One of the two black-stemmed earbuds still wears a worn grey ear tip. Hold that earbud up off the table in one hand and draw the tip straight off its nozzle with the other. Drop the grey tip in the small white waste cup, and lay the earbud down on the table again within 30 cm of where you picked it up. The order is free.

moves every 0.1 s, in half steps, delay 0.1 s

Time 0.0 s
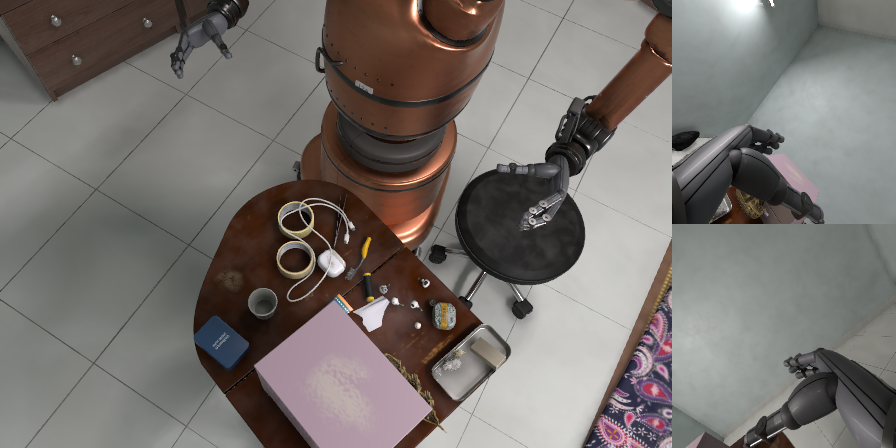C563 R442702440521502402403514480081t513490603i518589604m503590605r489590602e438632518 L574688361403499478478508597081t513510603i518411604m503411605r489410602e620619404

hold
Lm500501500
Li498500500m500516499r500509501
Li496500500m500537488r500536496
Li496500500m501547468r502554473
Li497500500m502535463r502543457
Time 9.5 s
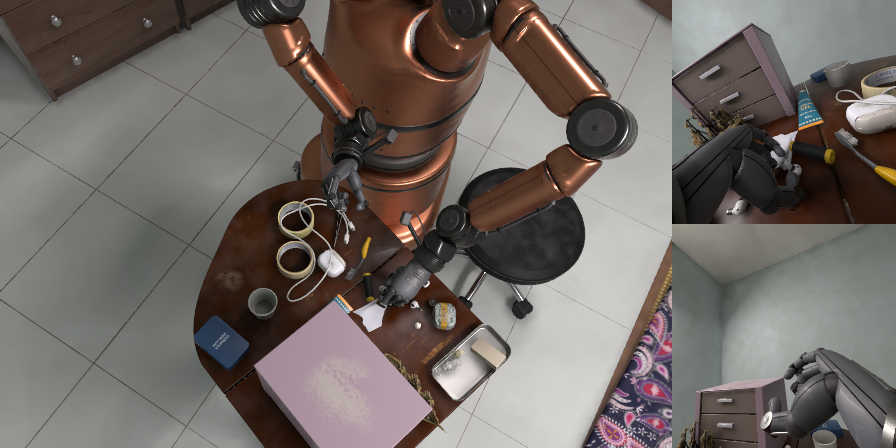C563 R512726372530523407427443463018t513519590i514561591m505536562r491534555e475675453 L531773351456590504542516589014t514479591i514442592m505463562r491466555e613681388

Lt501495500i501505500
hold
Li501505500
Li500505500
Lt500499500i500505500
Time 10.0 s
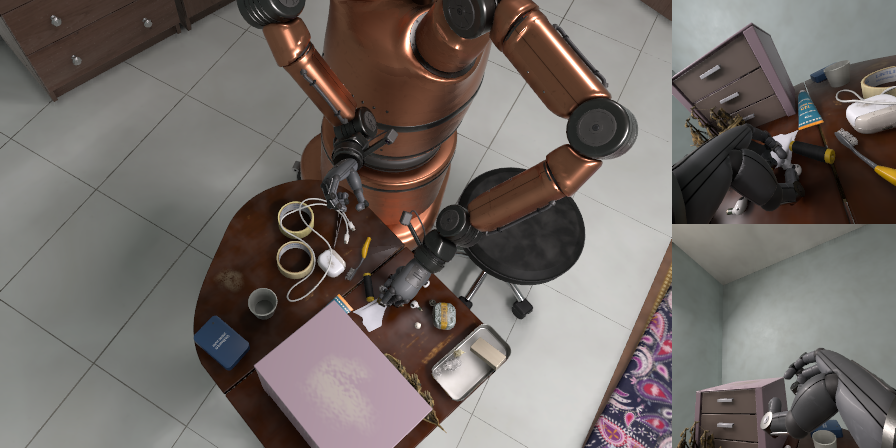C563 R512726372530523407427443463018t513519590i514561591m505536562r491534555e475675453 L531773351456590504542516589008t515475591i515446592m505463562r491466555e613681388

Lt499503500i500505500
Lt500504500i501505500
Li501505500
Li501505500
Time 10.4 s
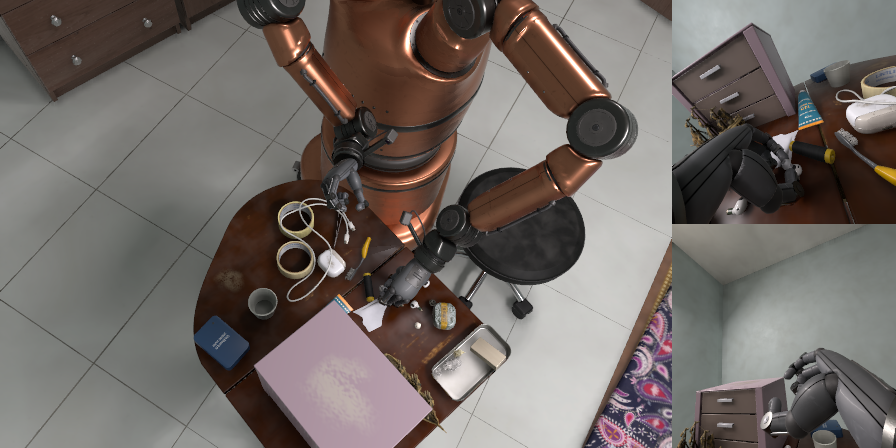C563 R512726372530523407427443463018t513519590i514561591m505536562r491534555e475675453 L531773351456590504542516589006t514476591i515452592m505463562r491466555e613681388

Lt500498499i500501499
Lt500495499i500502498m500500498r500500498
Lm500500497
Li500503499r500500497
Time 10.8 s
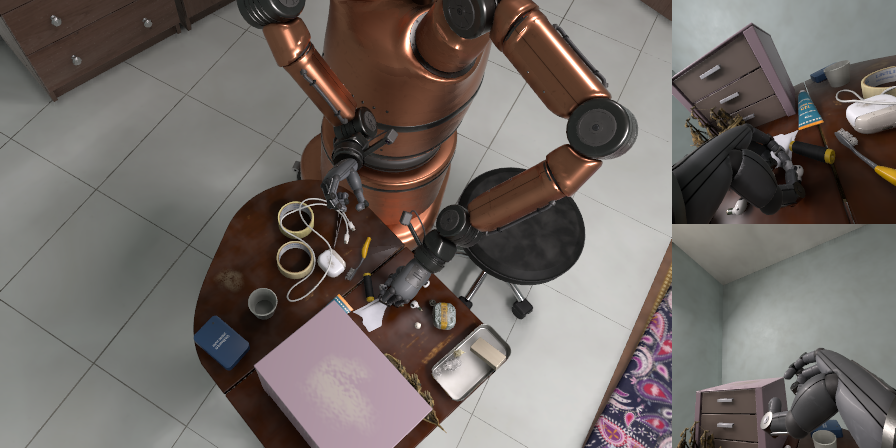C563 R512726372530523407427443463018t513519590i514561591m505536562r491534555e475675453 L531773351456590504542516589004t515476590i516455591m505463562r491466555e613681388

Lm500500497
Li501504498r500500498
Lt500498499m500500497r500500498
Lr500500498
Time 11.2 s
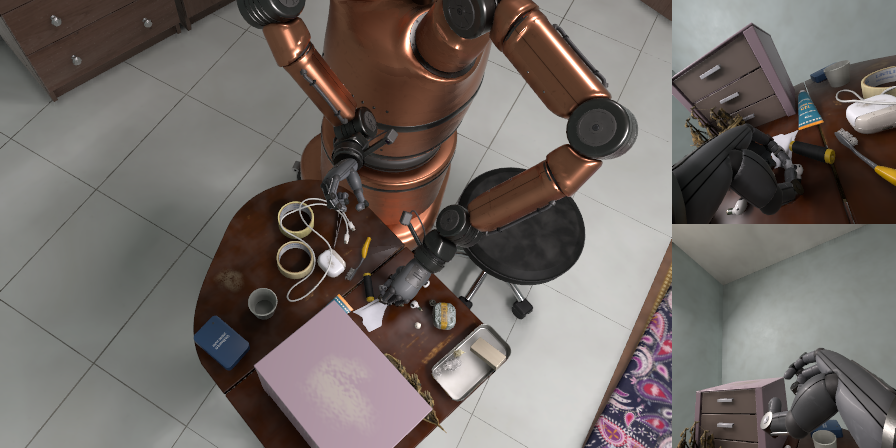C563 R512726372530523407427443463018t513519590i514561591m505536562r491534555e475675453 L531773351456590504542516589003t515474591i516455592m505463558r491466552e613681388

L500498500
L500494500
L500488500
L500484500
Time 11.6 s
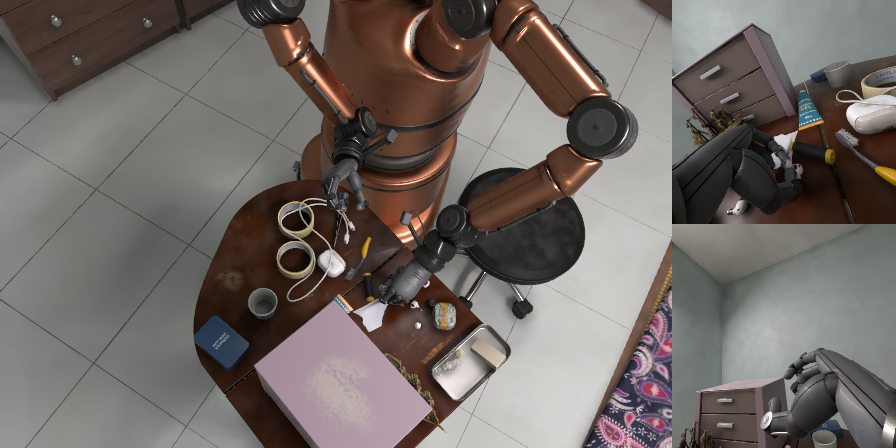C563 R512726372530523407427443463018t513519590i514561591m505536562r491534555e475675453 L531772351456590504542516589003t515474591i516455592m505463556r491466550e613681388

L500486500
hold
hold
hold
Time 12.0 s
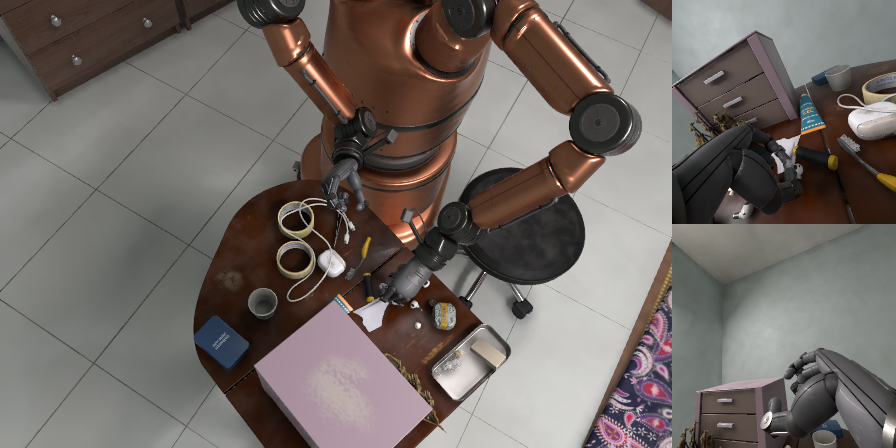C563 R512726372530523407427443463018t513519590i514561591m505536562r491534555e475675453 L531770351456590504542516589003t515474591i516455592m505463556r491466550e613678388

L500488503
L500476503501498502500
R502502499 L500470500507492502500
R503504498 L499470498511482504500
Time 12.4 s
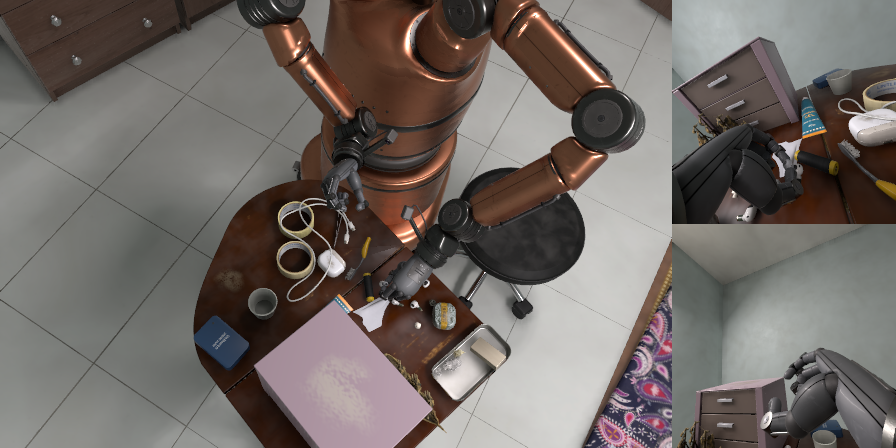C563 R512726372530523407427443463018t513519590i514561591m505536562r491534555e475675453 L531767351456590505540515590003t515474591i516455592m505463556r491466550e613676388

R505508496 L499472498515476506500
R506510495498502501500 L497474500519472508500
R508512491 L497474500519468508500
R510512490497502500500 L498476501519468508500
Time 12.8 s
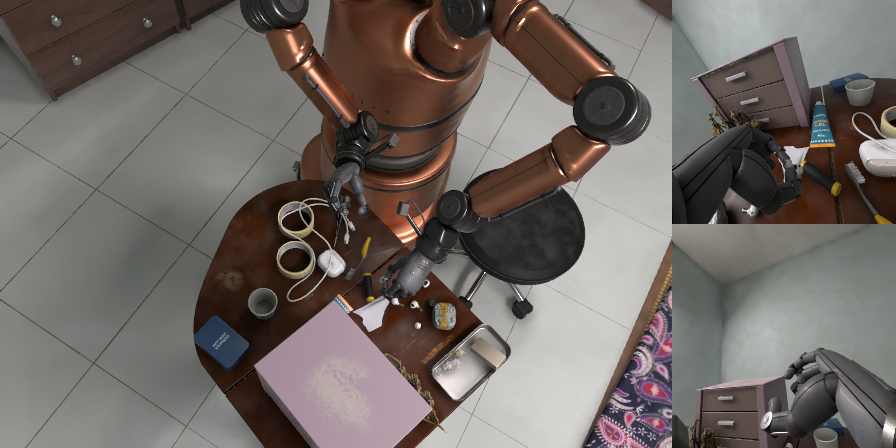C563 R513728371529523407427443463018t513519590i514561591m505536562r491534555e477677453 L530761351450587507522505597003t515474591i516455592m505463556r491466550e611669387

R508512491497502500500 L498478501519470508500
R509512493498502501500 L497478500519470508500
R508512491498502501500 L497478500519470508500
R508512491497502500500 L496480501519468508500
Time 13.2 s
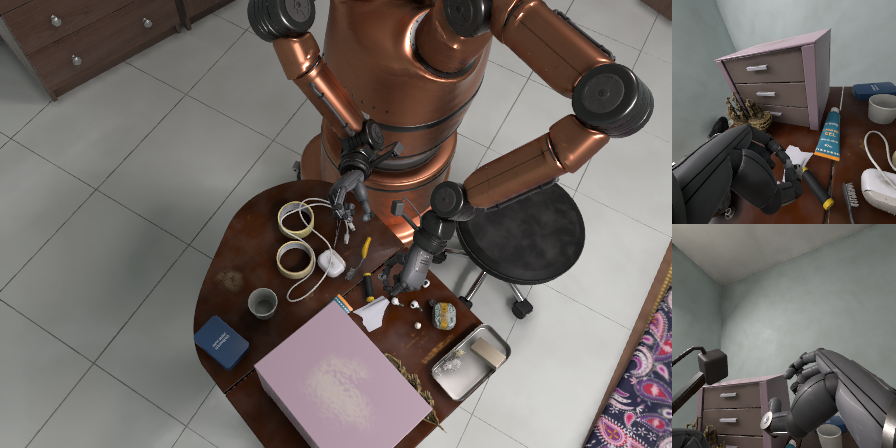C563 R515731369527521406426442465018t513519590i514561591m505536562r491534555e480681451 L529756351444582507499491600003t515474591i516455592m505463556r491466550e608662387

R510512490497502500500 L497482502519468508500
R508510488497502502500 L497482502519470508500
R508512488498502501500 L498480501519470508500
R508512488498502501500 L497480500519470508500
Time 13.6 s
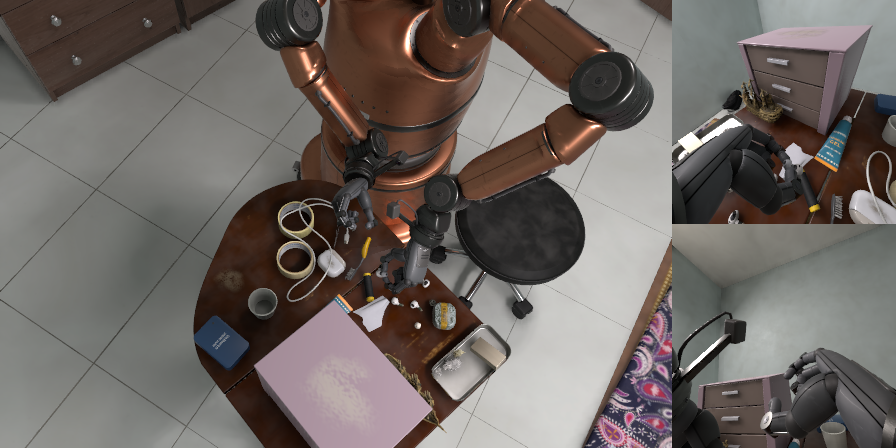C563 R517733366526519405426441468018t513519590i514561591m505536562r491534555e483685450 L528752351437578505477476594003t515474591i516455592m505463556r491466550e604657386

R508510488498502501500 L496480501519470508500
R507508487497502500500 L497480502519468508500
R507508487497502500500 L497480502519468508500
R507508487 L496480501519470508500e491480505
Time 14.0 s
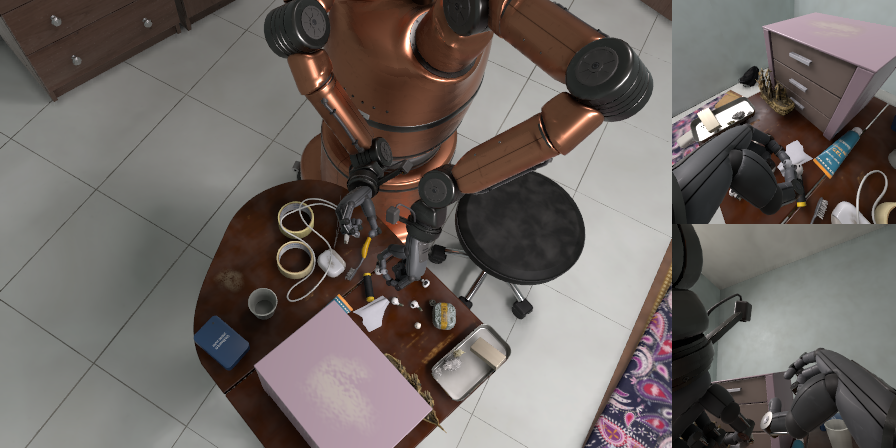C563 R519736363524518405426440470018t513519590i514561591m505536562r491534555e487688449 L528747352432574500458461582003t515474591i516455592m505463556r491466550e601651387

R507508487 L496478501519470508500i500503499m500500499r500499499
R506506485500502500500 L497476502519470508500
R504504486 L493476503516474508500
R504504489500500500500 L494478502515476506500
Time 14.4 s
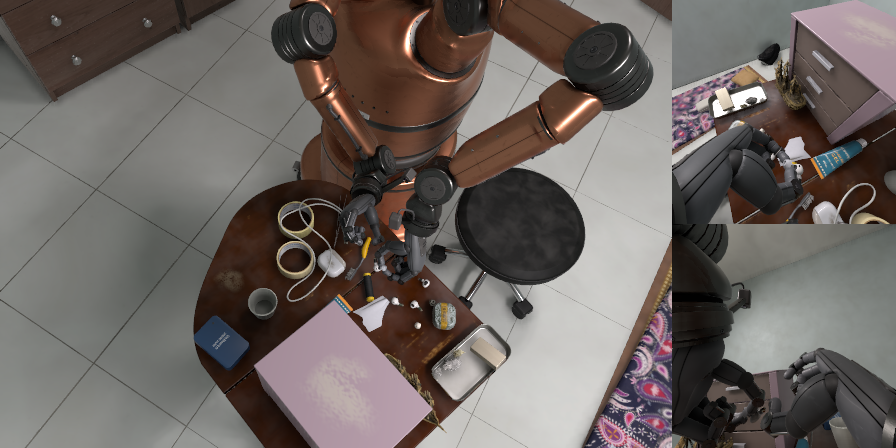C563 R520738360523518404426440471018t513519590i514561591m505536562r491534555e490691448 L526742352428570495444447564003t515474590i516455592m505463556r491465549e598646388

R504502492 L494480502512482506500
R502500493 L496482501508486504500
L498490501
L500496500503498500500
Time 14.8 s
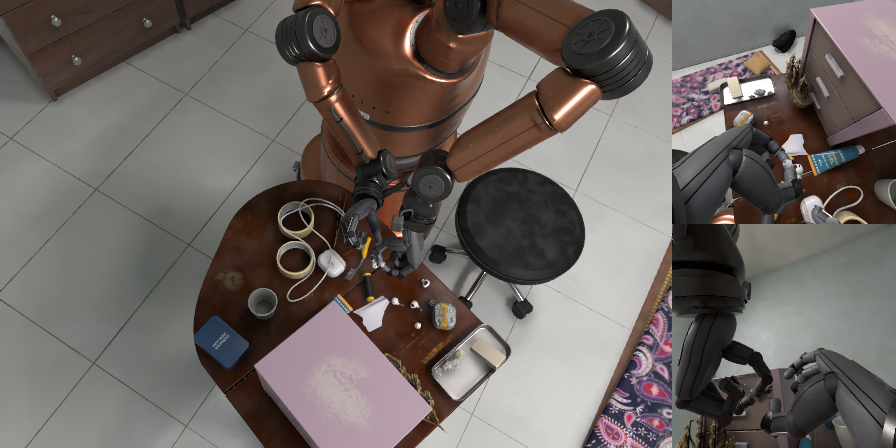C563 R521738358523518404426440471018t513519590i514561591m505536562r491534555e492693448 L525739352427568491438441552003t515474590i516455592m505463555r491465549e596641389

hold
hold
hold
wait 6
Li501504497
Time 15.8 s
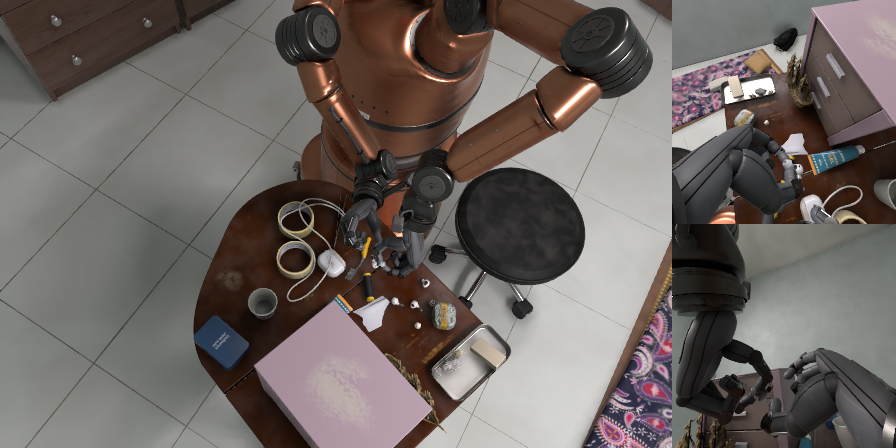C563 R521738358523518404426440471018t513519590i514561591m505536562r491534555e492693448 L525738352427568491438440551003t515474590i516455592m505463555r491465549e596641390

hold
hold
hold
R501500492506492495500
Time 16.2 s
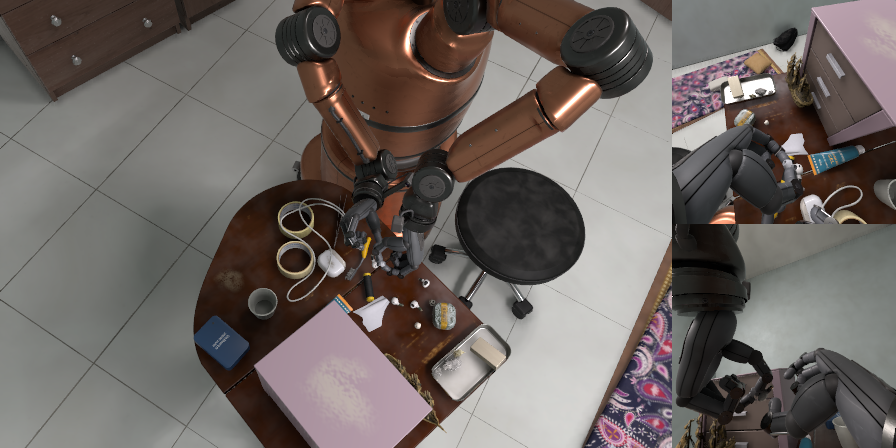C563 R521738358523518404426440471018t513519590i514561591m505536562r491534555e492693448 L525738352427568491438440551003t515474590i516455591m505463555r491465549e596641390

R502502483515482490500
R502502480518476488500
R502504483518476488500
R506504482515482490500
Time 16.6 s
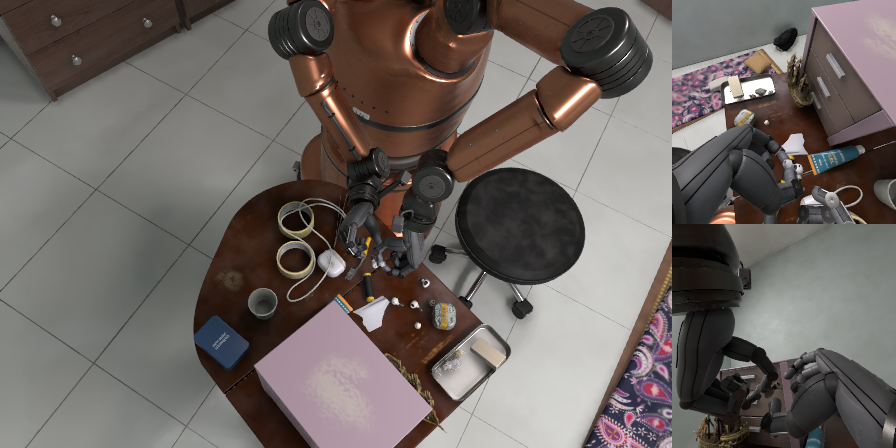C563 R521739355537525411427449455018t513519590i514561591m505536562r491534555e489689448 L525738352427568491438440551003t515474590i516455591m505463555r491465549e596641390

R508504481511488494500
R508504484
R507504487
hold
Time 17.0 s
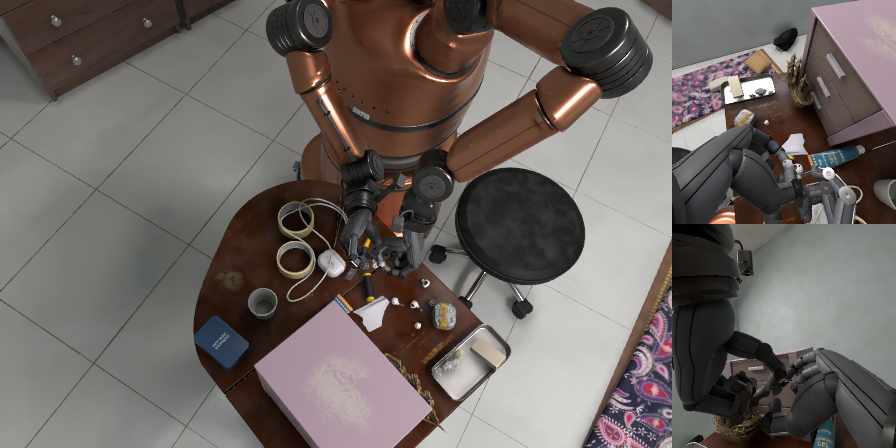C563 R523740351545529416429455446018t513519590i514561591m505536562r491534555e488687448 L525738352427568491438440551003t515474590i516455591m505463555r491465549e596641390

hold
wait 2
R502498499t501505500i500496501
hold
Ri501495500
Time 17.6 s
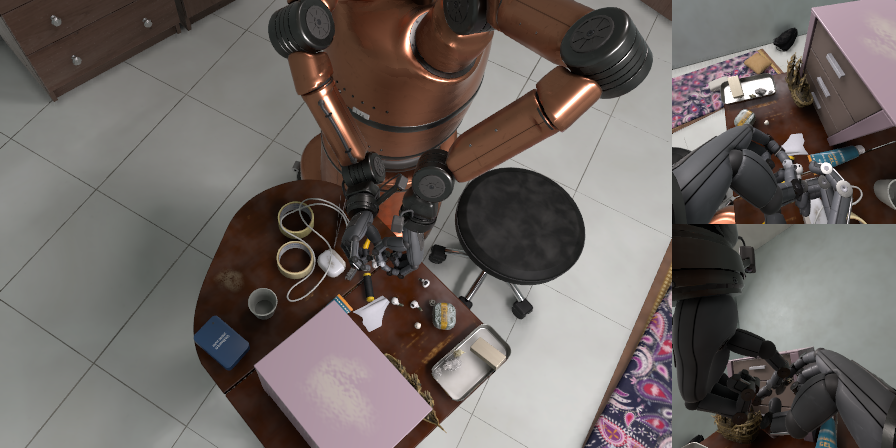C563 R524740350545529415429455447016t514519590i514560591m505536562r491534555e489688448 L525738352427568491438440551003t515474590i516455591m505463555r491465549e596641390

Ri501495500
Rt500501500i501495500
Rt500501500i500495500
Rt500502500i500495500
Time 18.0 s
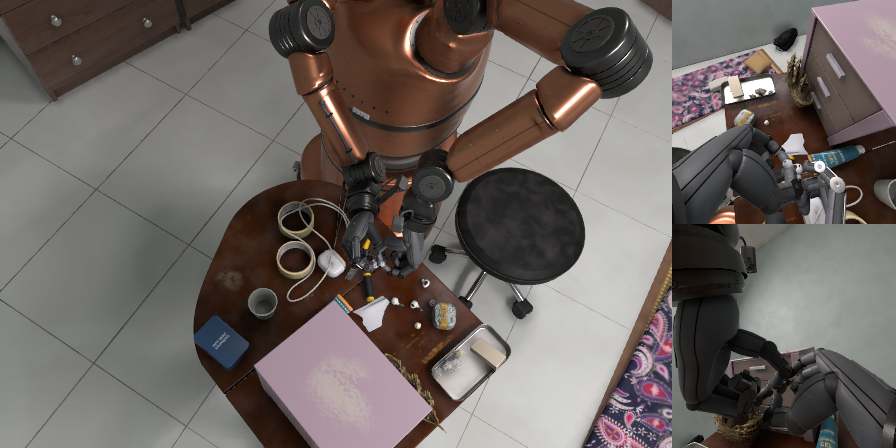C563 R524740350545529415429455447009t514524590i515554592m505536562r491534555e489688448 L525738352427568491438440551003t515474590i516455591m505463555r491465549e596641390

Rt500503500i500499500
Rt500502499i501497498
Rt501509495i502490494m500500498r500500498
Rt502515492i503485490m500500497
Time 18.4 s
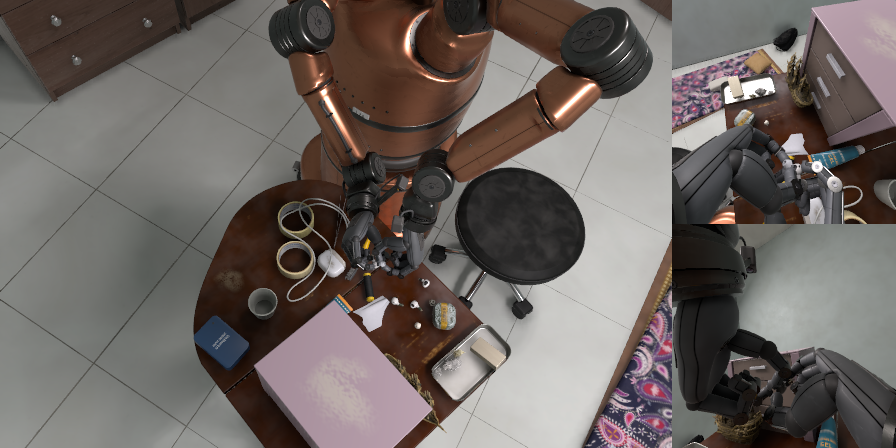C563 R524740350545529416429455447007t514525591i515552592m505536562r491534555e489688448 L525738352427568491438440551003t515474590i516455591m505463555r491465549e596641390

Rt502515492i503485491r500500497
Rt502516492i503485492m500500497
R500498500r500500498
Rt502516492i503486493m500500497r500500498 Lt499499499i500503499
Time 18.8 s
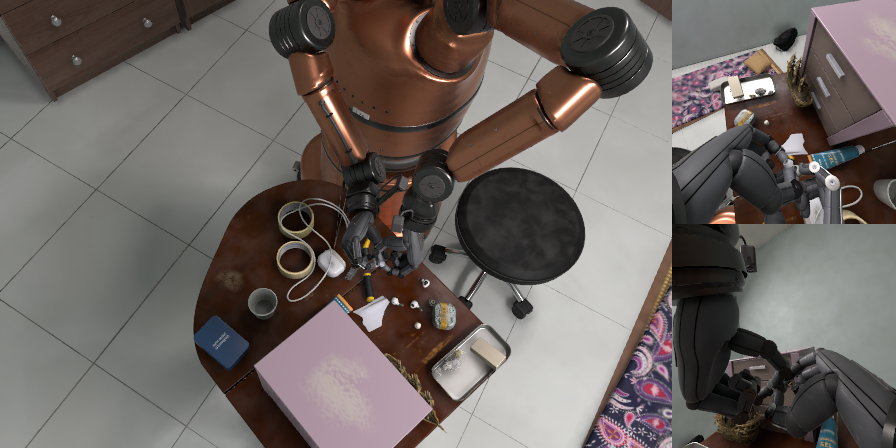C563 R524741350545529416429455447004t515526590i516549590m505536559r491534552e489688448 L525738352427568491438440551002t514474590i516455591m505463555r491465549e596641390

Rr500500498 Li500502499m500500501r500500501
hold
R500498500t502516491m500500498r500501498 Li501503499
Lm500500501
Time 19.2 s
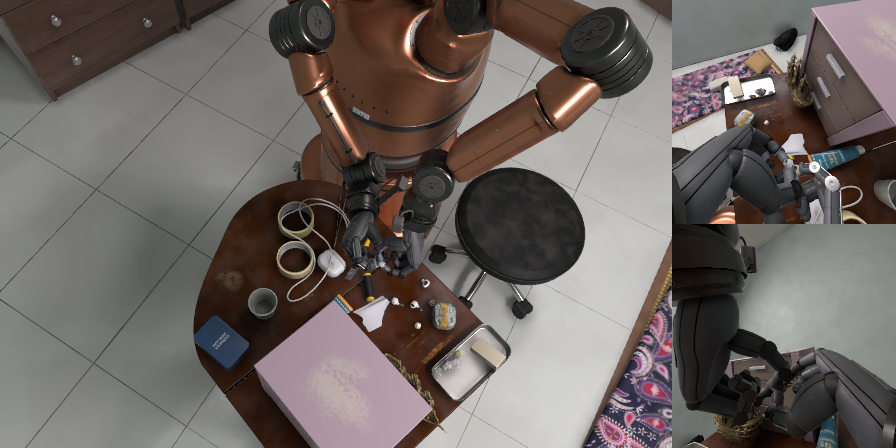C563 R524740350545529416429455447003t514527590i515549591m505536556r491534550e489688448 L525738352427568491438440551003t514474590i516455592m505463556r491465550e596641390

hold
Rm500501498r500501498
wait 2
Li500502499
R500498500 L499498498m500500501r500501501
L498498497t501500500
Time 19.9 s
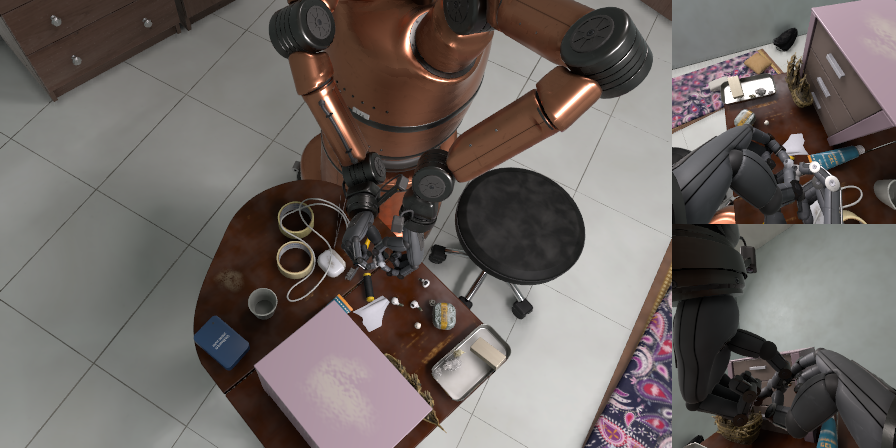C563 R524740350545529415429455447004t514527590i515549591m505537553r491536547e489688448 L525738352427568491438440551003t514474590i516455592m505463557r491465550e596641390

L498498497m500500502r500501502
Li500501499
hold
Lm500500501r500500501
